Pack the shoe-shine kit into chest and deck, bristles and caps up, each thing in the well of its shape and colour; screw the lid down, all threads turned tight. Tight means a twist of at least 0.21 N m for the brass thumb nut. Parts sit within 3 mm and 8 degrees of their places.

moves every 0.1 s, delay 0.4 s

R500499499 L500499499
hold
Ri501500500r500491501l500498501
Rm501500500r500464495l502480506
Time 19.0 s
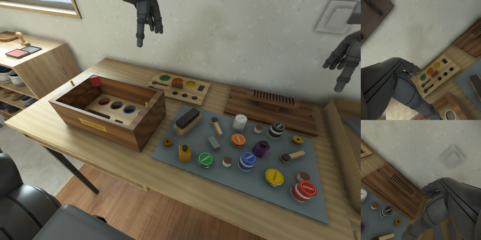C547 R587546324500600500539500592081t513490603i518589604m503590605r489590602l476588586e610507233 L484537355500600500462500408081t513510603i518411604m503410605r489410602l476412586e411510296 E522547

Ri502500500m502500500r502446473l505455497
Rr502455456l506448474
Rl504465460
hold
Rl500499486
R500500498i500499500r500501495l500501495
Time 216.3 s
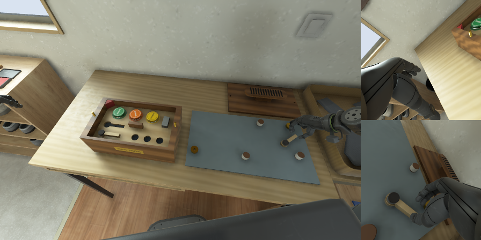C554 R623641330503600494450507586024t513521605i520557605m505558605r492534556l482533550e629553254 L368599321500600500488500401081t513510603i518411604m503410605r489410602l476412586e373547225 E491554

hold
hold
R498500499
hold
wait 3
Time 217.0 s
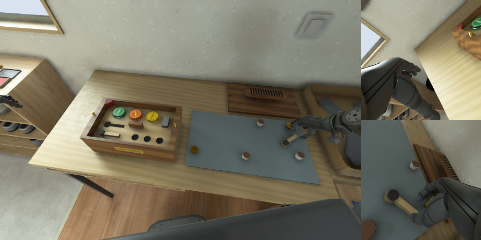C554 R624641330503600494450507586024t513521605i520557605m505558605r492534556l482533550e629553254 L368599321500600500488500401081t513510603i518411604m503410605r489410602l476412586e373547225 E491554

R500505499
R501510500t500503500i500499500m500498500
R501516500t500504500i500497500m500496500
R501518500
R500514499i500501500m500499500
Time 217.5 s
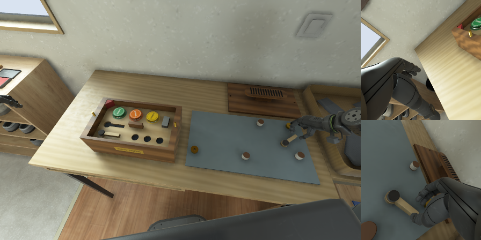C554 R623642330503600494450507586024t513521605i520557605m505558605r492534556l482533550e629553254 L368599321500600500488500401081t513510603i518411604m503410605r489410602l476412586e373547225 E491554

R500509498500499499500t500507498i500498500m500498499r500500498l500500499
Rt500501500i500501500m500500501r499500500l500500499
Rt500504499i500498500m500498500r500500499
R500499499500500500500t500499501m500499501r500500501l500500501
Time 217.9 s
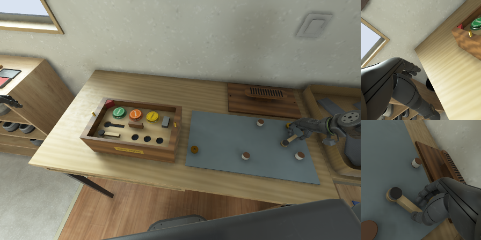C554 R623647330503600494450507586018t513525605i520555605m505554605r492534556l482533550e628554258 L368599321500600500488500401081t513510603i518411604m503410605r489410602l476412586e373547225 E491554

Rt500503501i500497501m500495500
Ri500496500m500495500
Rt500504500i500496500m500495500
Rt500503499m500498499
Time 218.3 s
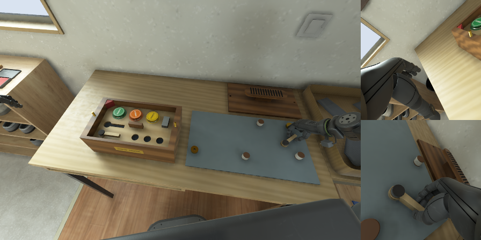C554 R624648330504600494450507586013t513528604i520555605m505553605r492534555l482533550e628554258 L368599321500600500488500401081t513510603i518411604m503410605r489410602l476412586e373547225 E491554

Rt500508497m500497498r500500499l500500499
R500500499t501512496i499496499m499495497r500500497l500500498
Rt501514495i499495498m499493497l501500498
Ri499494498l501500498
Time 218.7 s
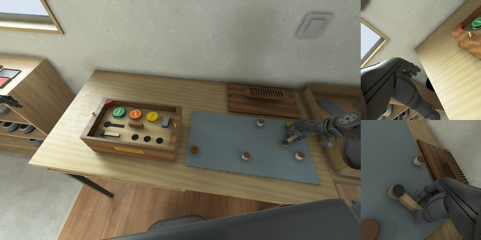C554 R624648330504600494450507586011t513528605i520551605m506551606r492534556l482533551e628554258 L368599321500600500488500401081t513510603i518411604m503410605r489410602l476412586e373547225 E491554

Rt501512496r500500498l501501498
Rr500500498
Rr500500498l500500498
hold
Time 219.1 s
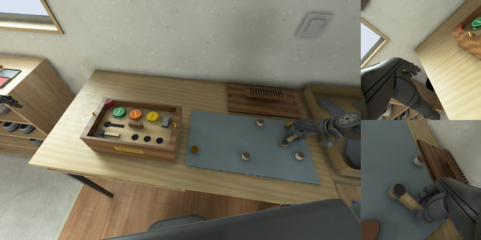C554 R623648330504600494450507586009t513530604i520551605m505551606r492534553l482533549e628554258 L368599321500600500488500401081t513510603i518411604m503410605r489410602l476412586e373547225 E491554

Rr500500498l500500498
R499498499
R495489499
R487480500500501500500r500501498l500501498
R471473500500503500500
R454472500500505500500
R440472500500506500500
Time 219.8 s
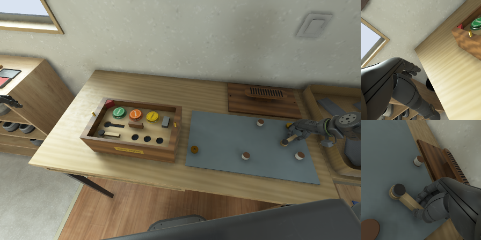C554 R623648330504600494450507586009t513530604i520551605m505551606r492534550l482534545e628554258 L368599321500600500488500401081t513510603i518411604m503410605r489410602l476412586e373547225 E491554

R432474501500507500500r499501499l500501499
R429475501501507500500
R428476501501508501500
R427476501501508501500
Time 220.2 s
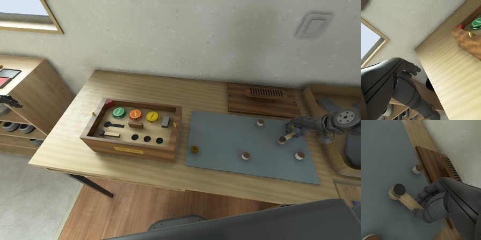C554 R614640330504600493452508588009t513530604i520551605m505551605r492534548l482534543e629552253 L368599321500600500488500401081t513510603i518411604m503410605r489410602l476412586e373547225 E491554

R427476501501508501500
R427476501501508501500
R428476501501508501500
R428476501500507501500e484502546
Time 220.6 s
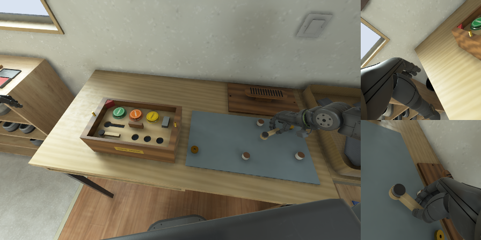C554 R593633331504600493459508591009t513530604i520551605m505551605r491535547l482535543e629552254 L368599321500600500488500401081t513510603i518411604m503410605r489410602l476412586e373547225 E491554

R428476501500507501500e479500552
R427476500500507500500
R428477500500507500500
R428476500500507500500
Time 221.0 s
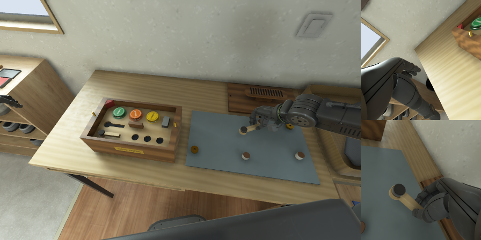C554 R573627331503600493465507594009t513530604i520551605m505551605r491535547l482535543e628553261 L368599321500600500488500401081t513510603i518411604m503410605r489410602l476412586e373547225 E491554

R428476500500507500500
R427477500500507501500e445494561
R427478499500507501500e437484560
R426481500501507501500e429473556
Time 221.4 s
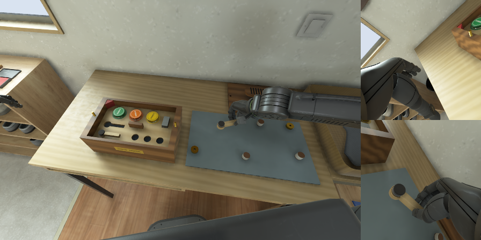C554 R551620332502600493473508596009t513530604i520551605m505551605r491535547l482535543e621553278 L368599321500600500488500401081t513510603i518411604m503410605r489410602l476412586e373547225 E491554

R426485499501508500500t500512496i499494498r500501500e420465551
R425490500501508500500e412459543
R425495500500508500500e406458533
R425499500500507500500e404462523
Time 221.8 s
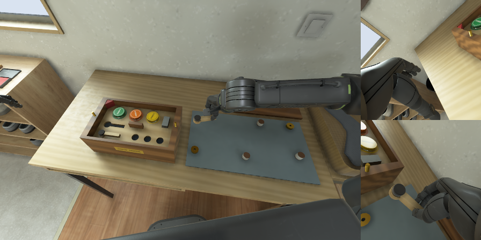C554 R528613332501600492480508598009t513530604i520551605m505551605r491535547l482535543e606552297 L368599321500600500488500401081t513510603i518411604m503410605r489410602l476412586e373547225 E491554

R426503500501507500500e402466512
R427506500501507500500e407482505
R426508500501508501500e414499500
R426509500501508501500e420515496
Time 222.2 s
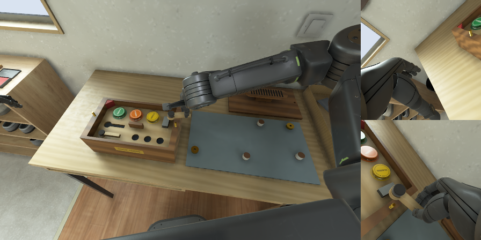C554 R505609333501600492488508599009t512530604i519551605m505551606r491536547l482535543e580540311 L368599321500600500488500401081t513510603i518411604m503410605r489410602l476412586e373547225 E491554

R425510500501507501500e428534494
R425511499501507501500e432548490
R427513499500507501500e435555484 Le501498502
R436520499500507501500e441556479
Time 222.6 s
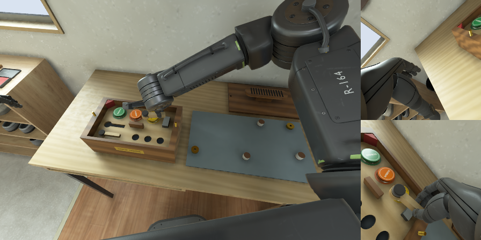C554 R479611334501600493497507600009t512530604i519551605m505551606r491536547l482535543e546534315 L368599321500600500488500401081t513510603i518411604m503410605r489410602l476412586e374547225 E491554

R447527499500506501500e447550475
R463532499e460545476
R478531499e473537481
R490523499e485526488
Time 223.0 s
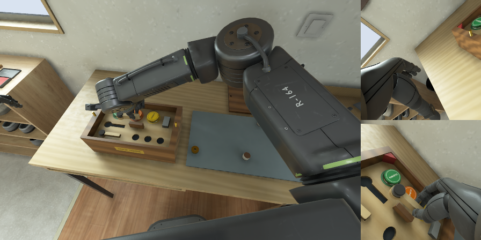C554 R459614334500600493504507600009t512530604i519551605m505551606r491536547l482535543e530544312 L368599321500600500488500401081t513510603i518411604m503410605r489410602l476412586e374547225 E491554

R498514499
hold
hold
hold
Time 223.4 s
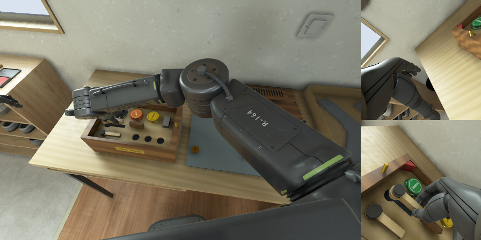C554 R444624334500600492510508599009t512530604i519551605m505551606r491536547l482535543e515560305 L369600321500600500488500401081t513510603i518411604m503410605r489410602l476412586e374547225 E491554

hold
hold
hold
R503499500
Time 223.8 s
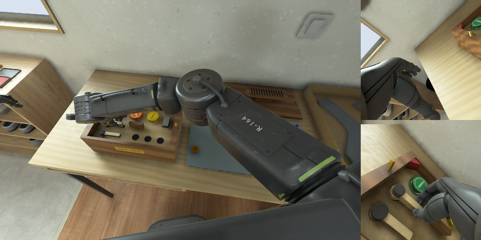C554 R443626334499600493509507599009t512530604i519551605m505551606r491536547l482535543e515561304 L369599321500600500488500401081t513510603i518411604m503410605r489410602l476412586e374547225 E491554

hold
R503499500500501500500
R503499499
hold
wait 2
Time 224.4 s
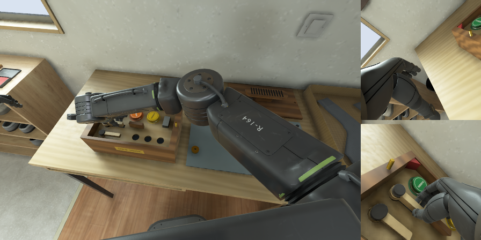C554 R443626334499600493509507599009t512530604i519551605m505551606r491536547l482535543e515561305 L369599321500600500488500401081t513510603i518411604m503410605r489410602l476412586e374547225 E491554

hold
R501501499502501499500
R501503499503502499500
R501504499503502499500
R501505499t500511497m500493497
R501506499501501500500
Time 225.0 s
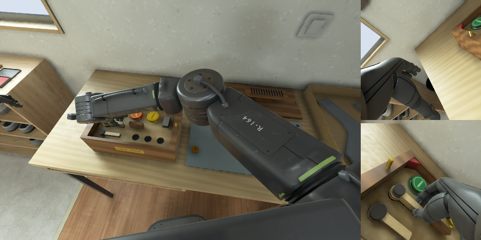C554 R444626334499600493510507599009t512530604i519551605m505551606r491536547l482535543e516561305 L369599321500600500488500401081t513510603i518411604m503410605r489410602l476412586e374547225 E491554

R502506499
R502504499
hold
hold
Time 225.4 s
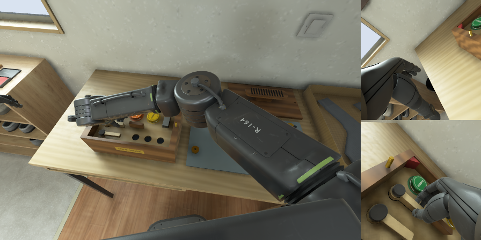C554 R443628335500600495512504599009t512530605i519551605m505551605r491536547l482535543e514562304 L369599321500600500488500401081t513510603i518411604m503410605r489410602l476412586e374547225 E491554

hold
Rt500509497i500495499m500495498
Rt500504499i500498499m500498499
Rt500499500i500501500m500501500
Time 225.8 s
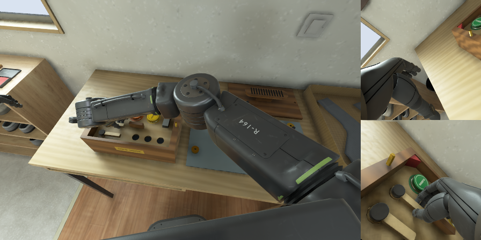C554 R444629335500600496513504599009t512530605i519551605m505551605r491536547l482535543e514563303 L369599321500600500488500401081t513510603i518411604m503410605r489410602l476412586e374547225 E491554

Rt500499500
Rt500498500i500502500m500502500
Rt500498500i500503500m500503500
Rt500494500i500505500m500505500r500500501l500500501
Ri500505500r500498503l500499503
Ri500502500r500498505l501497504
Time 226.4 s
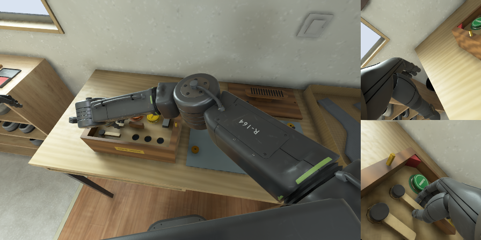C554 R444629335500600496513504599012t512528605i520552605m505552606r491536547l482535543e514563303 L369599321500600500488500401081t513510603i518411604m503410605r489410602l476412586e374547225 E491554

Rr500500504l500499503
Rr500500502l501498503
Rr500500502
Rl501499502
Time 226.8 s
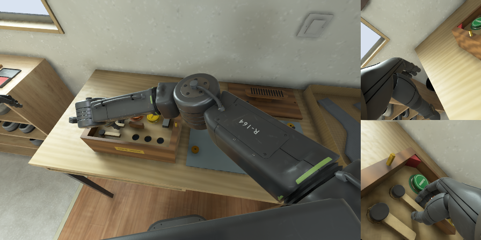C554 R444629335500600496513504599022t512523605i520557605m505556606r491535549l481535544e514563303 L369599321500600500488500401081t513510603i518411604m503410605r489410602l476412586e374547225 E491554

Rr500500502
Rr500500502l500500501
Rl500500501
hold
hold
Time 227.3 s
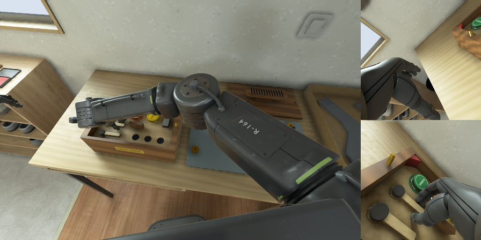C554 R444629335500600496513504599023t512522605i520557605m505557606r492534554l482532549e514563303 L369599321500600500488500401081t513510603i518411604m503410605r489410602l476412586e374547225 E491554

R501486499t501501499l500500501e499489501
R504473499500499500500t501498499i500502500m500502499e503476506
R519465497500496500500t500494500i500506500m500506500e521465517
R537466494500492500500e539462525
R556473491500489500500m500504500
R567479490500486500500t500498500e569466527
R573484489500485500500e568457520
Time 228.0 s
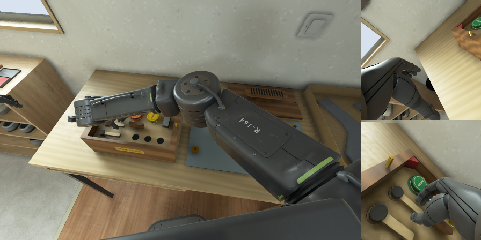C554 R444626335500600496513504599023t513522604i520557605m505557605r491534555l482532550e514561304 L369599321500600500488500401081t513510603i518411604m503410605r489410602l476412586e374547225 E491554

R574486488500484500500e566449512
R575487487499484499500e565451505
R575488487499484499500e572463501
R576489488499484499500e576473496
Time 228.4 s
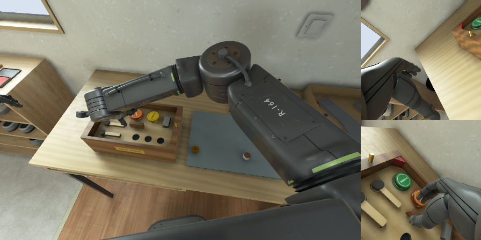C554 R457618333500600497503503600034t512516605i520563605m505563605r491534555l482532550e529550312 L369599321500600500488500401081t513510603i518411604m503410605r489410602l476412586e374547225 E491554

R576490488499484499500e582485491
R576493488499484499500
R576497488499484500500
R575504487499484500500e590510470
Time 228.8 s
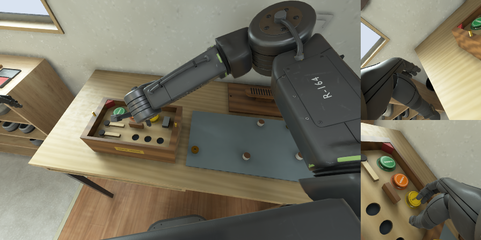C554 R481613329501600498483502599035t512516605i520563605m505563605r491534555l482532550e556534315 L368599321500600500488500401081t513510603i518411604m503410605r489410602l476412586e374547225 E491554

R574509487500484500500e593523461
R573514487500484500500e591532451
R573516488500484500500e587539439
R573517488500484500500e580538428
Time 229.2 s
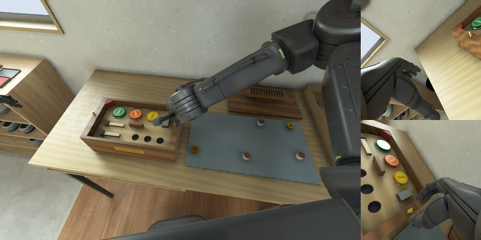C554 R504611326501600498467502594035t512516605i520563605m505563605r491534555l482532550e583532309 L368599321500600500488500401081t513510603i518411604m503410605r489410602l476412586e373547225 E491554

R573518488500484500500e571536420
R573517489501484500500e558528416
R573517489501485500500e546521416
R573517489501485500500
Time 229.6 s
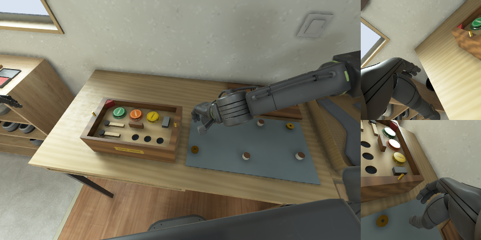C554 R526615323501600498451502587035t512516605i520563605m505563605r491534555l482532550e610543292 L368599321500600500488500401081t513510603i518411604m503410605r489410602l476412586e373547225 E491554

R573518489501485500500
R572517490501484500500
R572517490501484500500
R572516490501484500500
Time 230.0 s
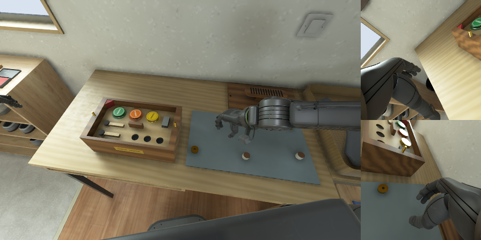C554 R545620320501600498439502579035t512516605i520563605m505563605r491534555l482532550e623549273 L368599321500600500488500401081t513510603i518411604m503410605r489410602l476412586e373547225 E491554

R572517490500484500500
R572516490501484501500
R572517490501484501500
R572517490501484501500
